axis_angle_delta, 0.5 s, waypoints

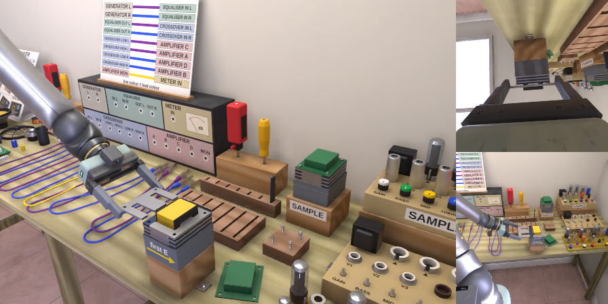R 438 -171 138, 0 -87 -50, 100 0 0, 95. Camera 22 -727 539, 72 56 -41, 61 -79 -3

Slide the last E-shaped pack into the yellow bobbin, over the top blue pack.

position: 0.0 -1.0 -0.1; rotation: -0.62 -0.48 -0.62 0.8; gripper: 8.5
